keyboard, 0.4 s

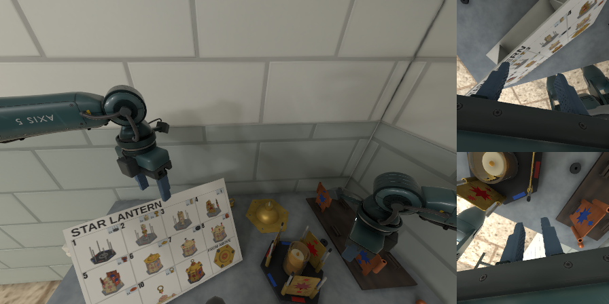R 311 429 211, -1 100 0, 71 1 71, 25. L -183 286 283, -1 100 0, 89 1 -46, 68. Base. Camera 620, 0 53 85, 100 0 0

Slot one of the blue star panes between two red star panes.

R> d83 f2 w29 k1 e29 z5
